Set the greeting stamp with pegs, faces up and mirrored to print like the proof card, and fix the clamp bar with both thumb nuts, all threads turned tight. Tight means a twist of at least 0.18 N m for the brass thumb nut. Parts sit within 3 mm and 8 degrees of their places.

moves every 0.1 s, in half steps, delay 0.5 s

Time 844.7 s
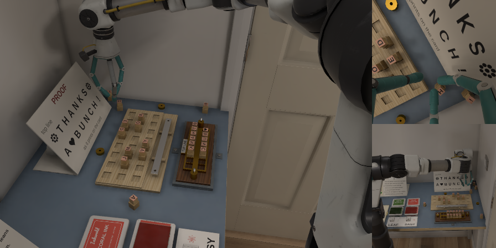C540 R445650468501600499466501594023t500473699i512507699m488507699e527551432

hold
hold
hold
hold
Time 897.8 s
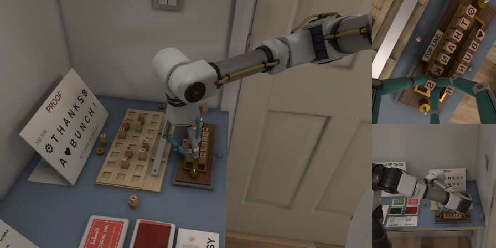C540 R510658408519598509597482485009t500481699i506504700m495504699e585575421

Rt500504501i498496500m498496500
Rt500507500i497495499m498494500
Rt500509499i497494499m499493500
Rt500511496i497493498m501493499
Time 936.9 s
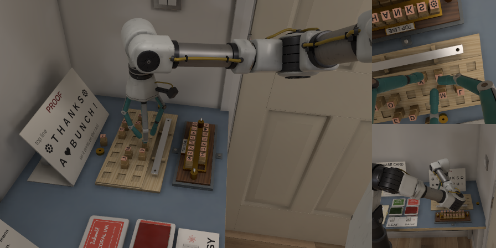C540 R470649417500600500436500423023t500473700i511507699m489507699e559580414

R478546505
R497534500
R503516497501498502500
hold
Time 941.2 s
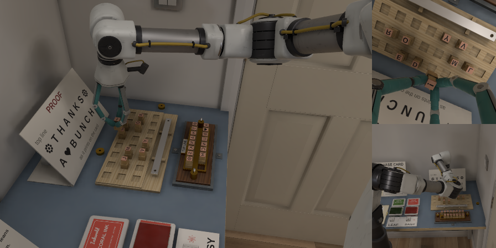C540 R459643421495600505471503404009t500481699i506504699m495505700e554576415

R641504446494598521500
R629512451494590521500
R595534461493566516500
R559552474495542510500
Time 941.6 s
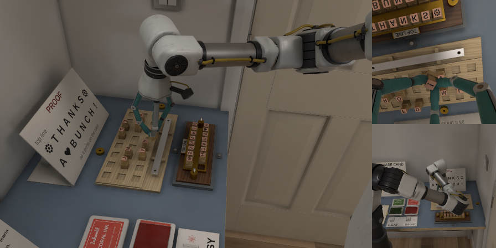C540 R484643412489599510420497440009t500481699i506504699m495505700e582581417

R525560486498520504500
R508554494
R502534496500502500500
hold
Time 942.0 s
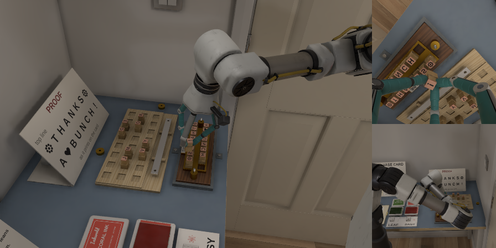C540 R511645403483597516402482501009t500481699i506504699m495505699e613577413

hold
hold
hold
R500502503502502499500
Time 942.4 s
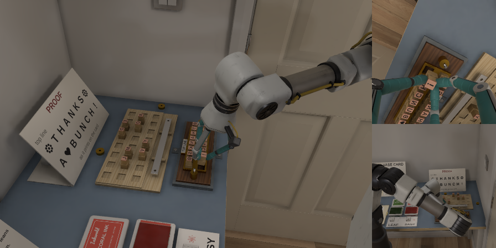C540 R516655401482597517403479514009t500481699i506504699m495505699e617579410

R500506506502502496500
R500508506
R498506501
R502504499
R500502497
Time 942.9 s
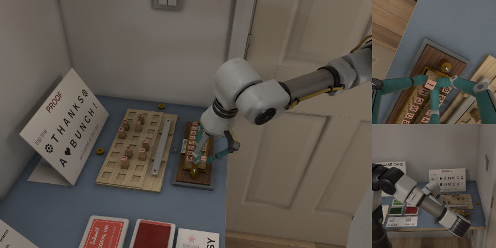C540 R516656401482597517403480515009t500481699i506504699m495505699e617579410

R502502496499500498500
R503502495497500497500
R502502499491500492500
R497502503485502489500
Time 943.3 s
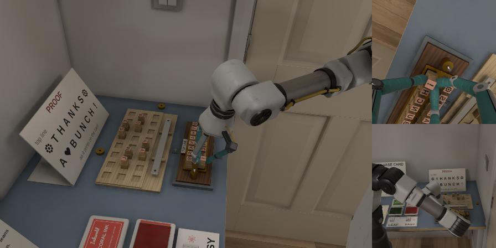C540 R516657402484597517403481515009t500481699i506504699m495505699e616581410

R492502506480502486500
R492504506480500486500t500501500i500498501m500497500
R494506505t500502500i500497501m499496500
R496506501t500503500i500496501m499495500
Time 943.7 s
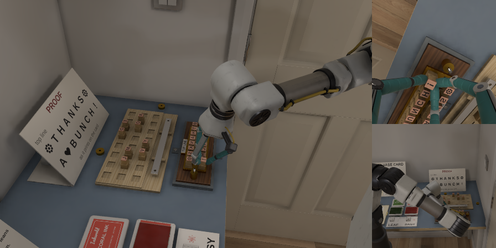C540 R516658402486598516403483516009t500482699i505504699m495505699e615581410

R499504498499500498500t500506500i499495500m500493499
Rt500509499i499494500m501492499
Rt500511498i499494499m502492498
hold
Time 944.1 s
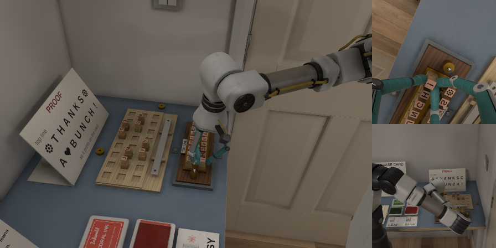C540 R516660403494600505402493518011t500480700i506504700m494505700e611581411

Rt500503498i500499499m502499499
Rt500491499i505503499m496503499
Rt500489499i509505500m492504500
Rt500486500i512506501m488505500
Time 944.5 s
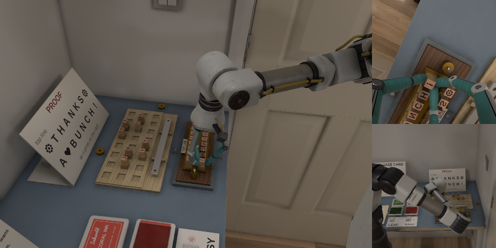C540 R515660403494600504402494518010t500480701i505504700m493504700e610582411

Rt500495500i504502500m495502500
Rt500502500i498499500m499500500
Rt500506500i496497499m504498500
Rm504498500
Rt500503500
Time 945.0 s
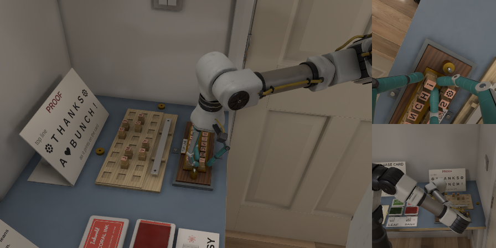C540 R515660403494600504402494518028t500469700i513508700m487507700e610582411

hold
hold
hold
R500476497t500502500i510506500m490506500
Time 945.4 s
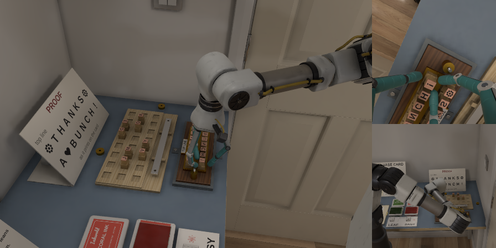C540 R515660403494600504402494518026t500471700i512507700m486507700e610582411

R497454500t500500499i511507500m489507500
R476436518
R450436537497498497500t500499500
R418454561498496494500
R397476577496494493500
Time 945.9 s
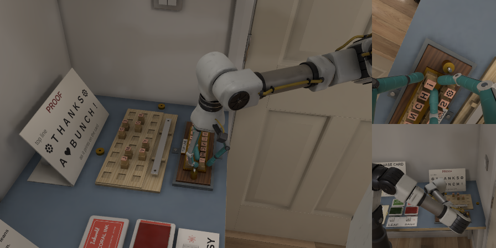C540 R515660403494600504402494518023t500474700i512507700m488506700e610582411

R388494584496494493500
R392504583496494495500
R417526563497496497500
R449546538499498498500
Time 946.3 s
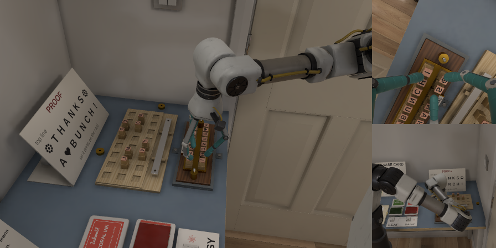C540 R512652406494600504402494517040t500474699i523513700m478513700e607580414

R477556517
R494550505
R500532500
hold
